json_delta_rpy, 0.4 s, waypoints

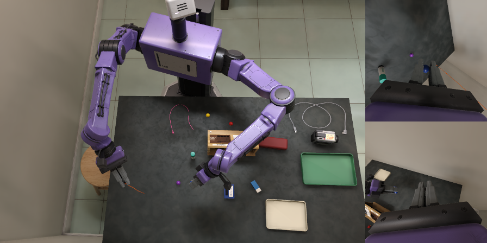R 707 19 398, 55 57 -61, 72 -70 0, 8. L 613 245 185, 45 -39 -80, 70 -40 59, 18. Base. Camera 748 314 1447, -29 -15 -95, -32 95 -6

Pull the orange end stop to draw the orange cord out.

{"right": {"position": {"x": -65.2, "y": -10.4, "z": -145.2}, "rotation": {"roll": -4.0, "pitch": 2.6, "yaw": 4.4}, "grip": 0.06}, "left": {"position": {"x": -9.5, "y": 157.7, "z": -30.0}, "rotation": {"roll": 23.8, "pitch": -2.2, "yaw": -12.3}, "grip": 0.11}}
